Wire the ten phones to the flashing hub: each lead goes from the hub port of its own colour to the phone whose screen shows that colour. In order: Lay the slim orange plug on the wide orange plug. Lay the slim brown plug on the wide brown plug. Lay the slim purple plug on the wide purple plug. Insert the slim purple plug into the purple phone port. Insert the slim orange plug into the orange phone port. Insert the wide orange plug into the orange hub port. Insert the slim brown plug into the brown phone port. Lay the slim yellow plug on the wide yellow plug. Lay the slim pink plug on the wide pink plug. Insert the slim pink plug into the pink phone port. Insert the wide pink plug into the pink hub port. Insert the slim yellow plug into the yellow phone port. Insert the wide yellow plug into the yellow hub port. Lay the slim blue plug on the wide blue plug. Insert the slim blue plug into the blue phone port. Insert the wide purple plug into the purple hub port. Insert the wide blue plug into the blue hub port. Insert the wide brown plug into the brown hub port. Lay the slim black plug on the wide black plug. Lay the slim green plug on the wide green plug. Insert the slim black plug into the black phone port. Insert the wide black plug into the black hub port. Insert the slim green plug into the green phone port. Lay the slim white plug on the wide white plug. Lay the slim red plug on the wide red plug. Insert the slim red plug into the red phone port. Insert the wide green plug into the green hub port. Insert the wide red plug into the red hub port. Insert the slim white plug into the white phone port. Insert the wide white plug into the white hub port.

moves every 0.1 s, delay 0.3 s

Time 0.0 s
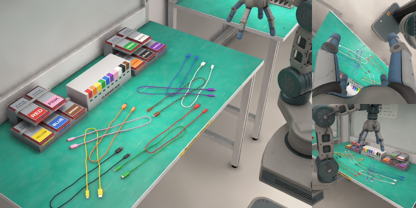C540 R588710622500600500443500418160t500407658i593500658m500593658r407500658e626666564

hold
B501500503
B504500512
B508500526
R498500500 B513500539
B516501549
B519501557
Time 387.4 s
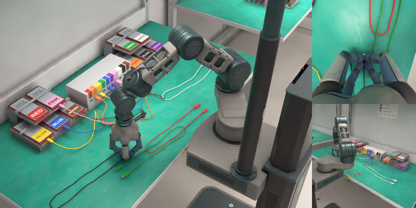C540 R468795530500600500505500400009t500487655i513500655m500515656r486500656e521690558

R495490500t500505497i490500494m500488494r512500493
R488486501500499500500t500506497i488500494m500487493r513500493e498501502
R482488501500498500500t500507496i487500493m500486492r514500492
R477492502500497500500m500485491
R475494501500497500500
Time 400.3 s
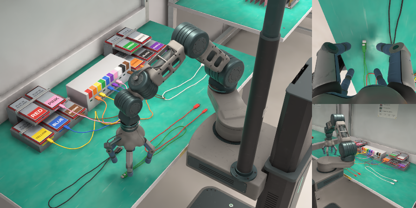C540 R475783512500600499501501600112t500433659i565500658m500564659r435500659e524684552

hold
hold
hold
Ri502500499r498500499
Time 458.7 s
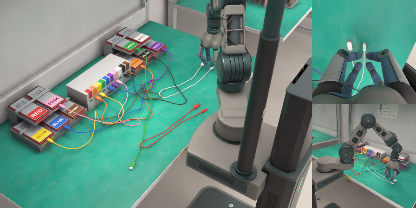C540 R559786671500600500525500403024t500478657i521500657m500521658r478500658e565675615

R501511500
R500506500
R500502500
hold
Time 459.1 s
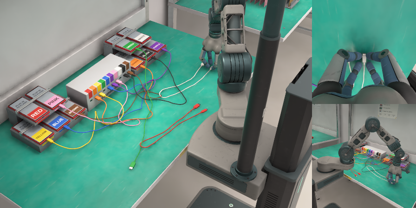C540 R562795676500600500525500403024t500478657i521500657m500521658r478500658e566681623

Rt500505500i496500500m500495500r505500500
hold
Rt500505500i495500500m500494500r505500500
Rt500501500i498500500m500499499
Rt500504498i494500497m500492496r507500497
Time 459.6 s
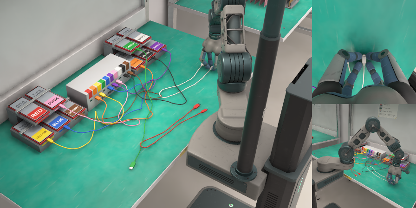C540 R562796676500600500525500403020t500481658i520500657m500520658r481500658e566681623

Rt500505497i492500496m500490495r508500496
Ri493500496m500492496
Rt500504498i494500497m500493497
Rt500503499i495500498m500493497r506500497
Rt500503499i495500498m500492497r507500497
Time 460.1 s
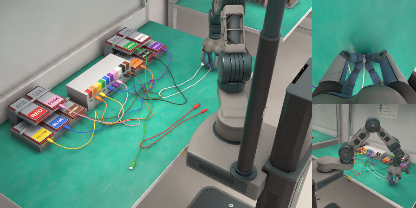C540 R562796676500600500525500403012t500484657i517500657m500516657r484500657e566681623

Rt500503499i493500497m500491496r508500496
R499501500t500504498i492500496m500490495r509500495
R497496500500499499500t500505497i491500495m500489494r511500494
R494489500t500506497i490500494m500487493r512500493
R487487500500499500500i489500494m500486493r513500493
R480489500t500507496i488500493m500485491r514500492
R474492501500499500500i487500493m500484491
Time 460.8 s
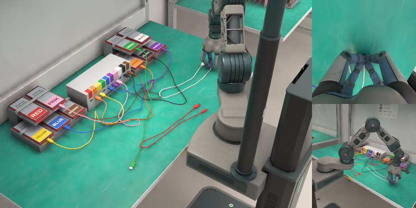C540 R562795676500600500525500403008t500487655i513500655m500515656r487500656e566681623

R473494501
R480497501500499500500e484500499
R489499500e488501500
R495500500e494500500
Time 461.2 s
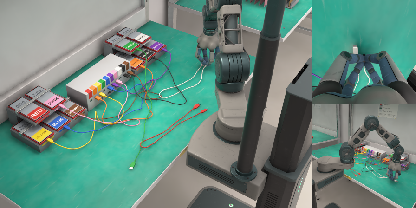C540 R554790676500600500526500404008t500487655i513500655m500515656r487500656e561679621

R498499500e498500500
hold
hold
hold
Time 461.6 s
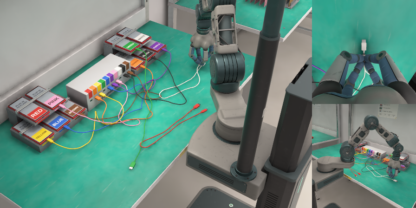C540 R548789676500600500527500404008t500487655i513500655m500515656r487500656e557679620

hold
R503504505
R506507511500499500500
R507508513
R506507510
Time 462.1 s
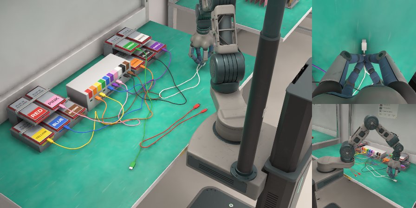C540 R548789676500600500527500404008t500487655i513500655m500515656r487500656e556679620

R504505507
R503503504
hold
hold
